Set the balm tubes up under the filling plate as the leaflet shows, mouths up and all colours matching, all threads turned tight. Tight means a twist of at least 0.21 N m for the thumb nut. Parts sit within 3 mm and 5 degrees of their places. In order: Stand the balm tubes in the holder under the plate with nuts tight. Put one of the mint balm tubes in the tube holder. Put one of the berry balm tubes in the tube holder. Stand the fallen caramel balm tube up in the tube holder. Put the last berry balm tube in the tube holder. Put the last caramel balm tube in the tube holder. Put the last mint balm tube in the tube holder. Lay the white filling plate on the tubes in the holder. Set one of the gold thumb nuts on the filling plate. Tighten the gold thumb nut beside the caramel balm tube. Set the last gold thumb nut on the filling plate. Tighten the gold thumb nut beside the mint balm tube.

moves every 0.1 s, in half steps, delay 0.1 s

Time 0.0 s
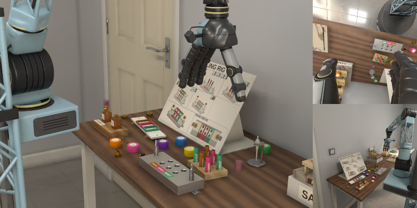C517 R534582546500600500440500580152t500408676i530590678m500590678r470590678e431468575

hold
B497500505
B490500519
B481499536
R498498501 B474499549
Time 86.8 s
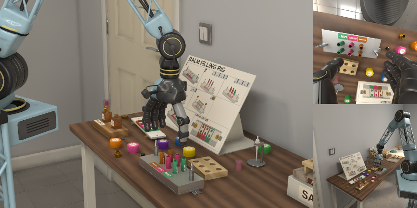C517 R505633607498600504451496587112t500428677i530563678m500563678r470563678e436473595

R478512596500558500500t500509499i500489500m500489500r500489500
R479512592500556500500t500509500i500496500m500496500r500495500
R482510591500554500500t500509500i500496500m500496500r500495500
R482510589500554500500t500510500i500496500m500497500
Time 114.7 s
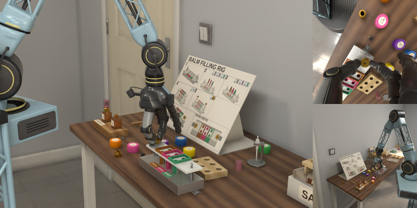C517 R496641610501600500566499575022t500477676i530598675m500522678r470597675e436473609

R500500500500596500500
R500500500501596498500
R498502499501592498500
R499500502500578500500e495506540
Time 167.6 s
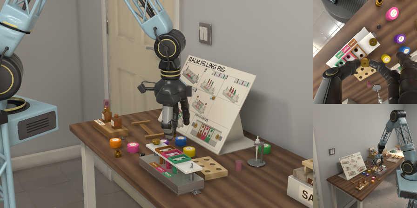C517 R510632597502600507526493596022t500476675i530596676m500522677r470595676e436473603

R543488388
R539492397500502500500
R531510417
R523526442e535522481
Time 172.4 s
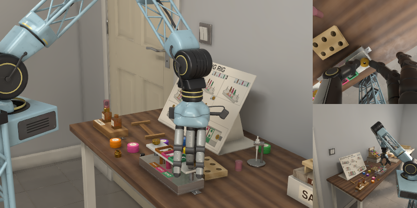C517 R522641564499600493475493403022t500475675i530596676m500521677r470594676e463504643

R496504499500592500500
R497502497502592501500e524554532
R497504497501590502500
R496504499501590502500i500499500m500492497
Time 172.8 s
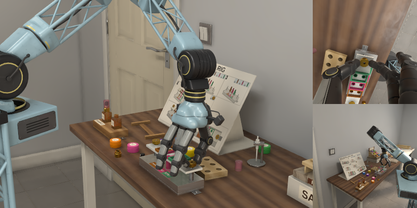C517 R522641564495600495419494442022t500475676i530596676m500520677r470594676e468515651

R495502496502590501500
R495504496500584500500e517540513
R494504498499572502500
R494504498501546502500
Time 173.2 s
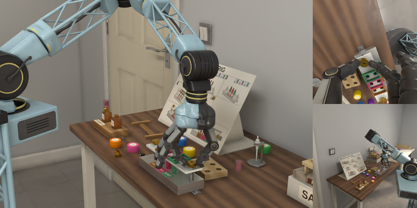C517 R522641565494600499401494508022t500475676i530595676m500520677r470594676e472525656

R495504496502518501500
hold
hold
R498502499500498500500i500499500m500493498
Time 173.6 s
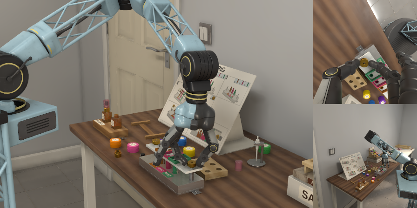C517 R522641564494600501402494516022t500475676i530595676m500520677r470594676e472526656

R502502501501498498500t500504499m500497499
R502500501501496498500t500499500i500501500m500499500
R500500500500492500500i500501500m500499500
R500498500500476500500t500498500m500500499e495492503
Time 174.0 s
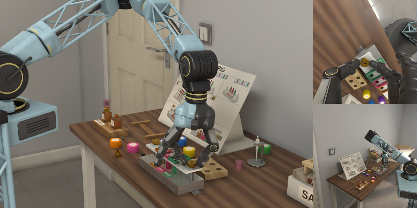C517 R522641564495600501401495514024t500475676i530595676m500522677r470594676e472525656

R500494500501458498500t500498500m500500499
R500492500501438498500t500497500m500501499
R498492499499422498500t500497500m500502500e482460482
R499496502499414498500e481458480
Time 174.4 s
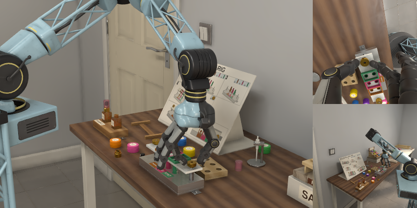C517 R522640564497600499405497470029t500472676i530595676m500524677r470595676e469518653

R499498502501412498500i500514492m500503501r500515492
R498500499501410498500t500499500i500517491m500503501r500517491e485456466
R498500499501410498500i500519488r500517490
R499498502500412500500i500516489r500516489
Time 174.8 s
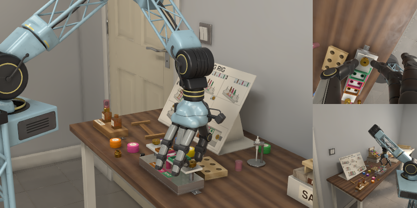C517 R522640565500600498445498417033t500470676i530612667m500527678r470611668e466509646

R500498500500412500500i500512491m500501500r500513490
R499500498500408500500e488462457
R498500499500408500500i500503497r500503497
R500498500500408500500r500504496
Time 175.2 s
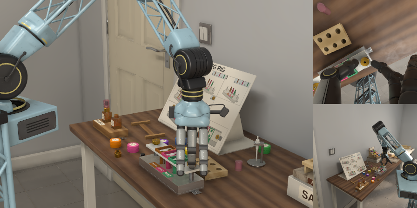C517 R522640565501600498510498401034t500470676i530622659m500527678r470621660e463500637

R500498500500408500500i500503497
R498498499499408502500i500505496
R498500499499408502500e488474455
R500500500500406500500i500502498
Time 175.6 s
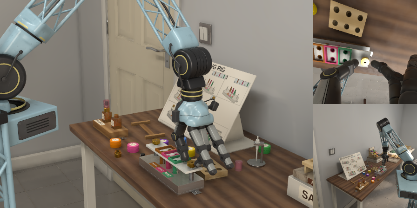C517 R522640564501600499572498431034t500470676i530624657m500528678r470621660e460493626

R498498499500406500500
R499498498500404500500
R501500498500404500500e489480451
R501500498500404500500
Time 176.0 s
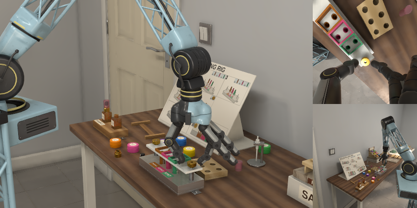C517 R522640564502600499599498487034t500470676i530625657m500528678r470621660e457488617

R498500499500404500500
R498498499500404500500
R500498500500402500500
R500502500500404500500e493492460
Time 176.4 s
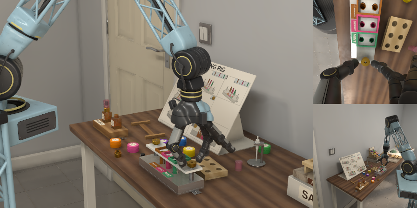C517 R521640564501600501576499565034t500470676i530625657m500528678r470621660e454484603

R501504498500414500500
R500508500500432500500t500503500m500497500r500503497
R500508500500454500500t500505500m500496500
R500506500500476500500
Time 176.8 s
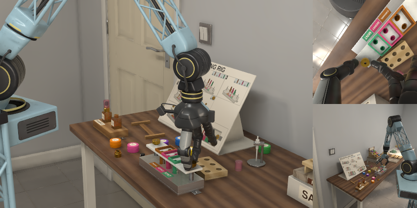C517 R521641564501600501533499594030t500472676i530625657m500526678r470621661e454484597

R500502500500492500500t500505500m500496500r500504496
Rt500504500m500496500
R500500500500500500500t500504500m500501500
R500500500t500502499i500499501m500495498r500504497
R500500500500510500500t500505498i500494505m500490497r500501499
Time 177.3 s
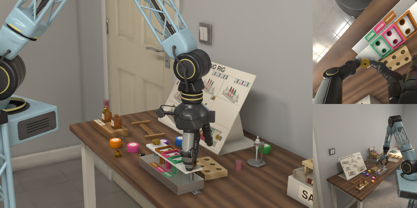C517 R522641564501600501529499596025t500476676i530625657m500524678r470620661e454484596

R500500500500526500500t500507497i500493506m500486496r500496504
R500500500500548500500i500492506r500492506
R500500500500570500500t500508498i500492506r500492506
R500500500500586500500i500492506m500487496r500492506
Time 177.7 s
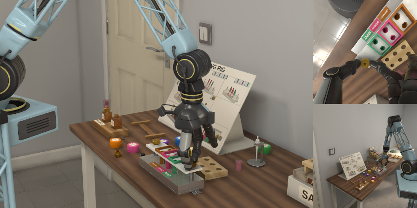C517 R522641564501600501547499588023t500477675i530618663m500523678r470617663e455484598

R500500500500596500500i500492505e511512549
R500500500500600500500i500492505
R500500500500600500500i500492505r500499500
R500500500500598500500i500492505
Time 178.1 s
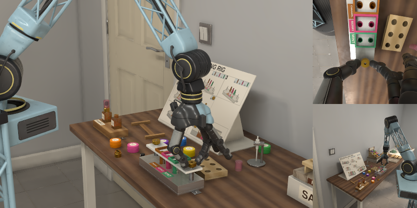C517 R522641564501600500593499537022t500477676i530608670m500523678r470609670e457486608

R500502500500598500500i500492504e513522556
R500502500500596500500
R500500500500594500500
R501502498500594500500i500496501e515528554
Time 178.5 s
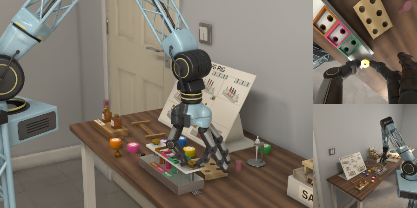C517 R522641565501600499593498464022t500477676i530598675m500523678r470602674e459491619

R500502500500596500500
R500502500500596500500
R499502498500594500500e516536553
R498502499500592500500
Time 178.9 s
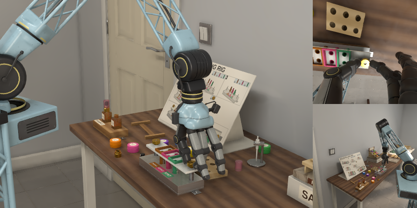C517 R522641565501600499546499411022t500477676i530594676m500522678r470601674e462497630

R500502500500592500500
R500502500500592500500
R498502499500592500500e516544546
R498502499500590500500
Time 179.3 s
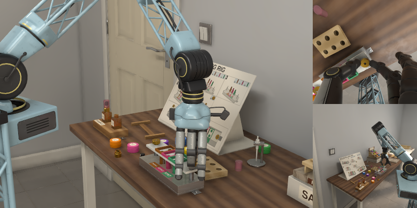C517 R522641565500600498470499405022t500476676i530594676m500522678r470601674e466507643

R500502500500588500500
R498502499500588500500e515542536
R498502499500588500500
R500502500502588501500
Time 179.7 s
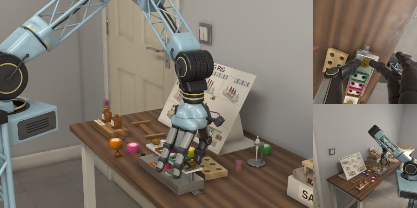C517 R522641564499600499422499438022t500476676i530594676m500522678r470601674e468514649

R498502499502582501500e514540525
R500502500500574500500
R499502502500554500500t500505498m500494498r500504498
R498502501500526500500t500501500m500499500r500501500
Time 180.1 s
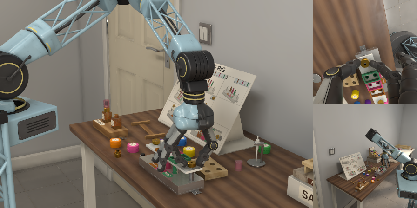C517 R522641564499600499400499494022t500477676i530594676m500522678r470601674e471522655

R499500502500504500500t500499500m500501500
R499500502500496500500t500499500
R498498499500486500500t500499500
R498494499500470500500t500499500m500501500
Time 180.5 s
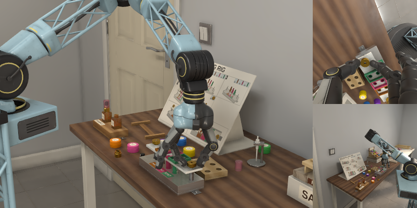C517 R522641565499600500400499505026t500475676i530594676m500524678r470601675e471523656

R500492500500450500500t500494500i500506498m500505500r500506497e493478488
R500494500500430500500t500494499i500518491r500508495e491472483
R500496500500416500500i500520489m500503500r500513492
R498496499500412500500t500499500i500518488r500516488
